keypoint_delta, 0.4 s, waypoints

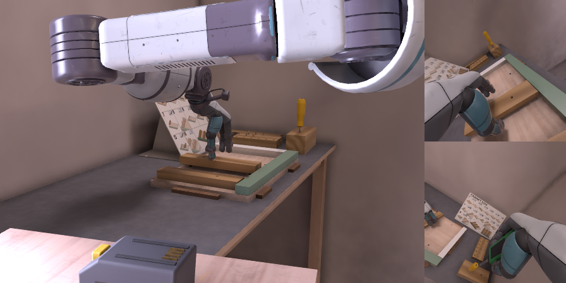R 347 -55 1679, 0 100 -1, -89 0 45, 35, tips 8 27 152, 30 78 153, 9 87 155. L 17 326 1359, 0 100 0, -44 0 -90, 80, tips 21 -23 153, 30 -125 155, 6 -124 154. Base. Camera 1259, 0 21 98, 100 0 0

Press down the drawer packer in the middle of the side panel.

R500499499487500508514499494t509534491i499482494m499485495 L473487542505501510496501492t500505500i500516500m500517501 B500500500
